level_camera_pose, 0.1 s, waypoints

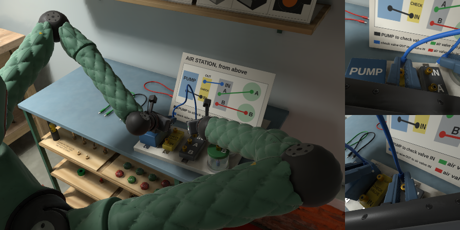R 53 819 1024, -18 53 83, 98 0 21, 10. L -46 823 1059, 54 48 69, 79 0 -61, 10. Base. Camera 941, -3 60 80, 100 5 0
R513705506482553583598500521010 L489706515554548569579500439010 B500500500

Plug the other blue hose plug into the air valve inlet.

R513708506482553583598500521000 L489709515554548569579500439000 B500499500
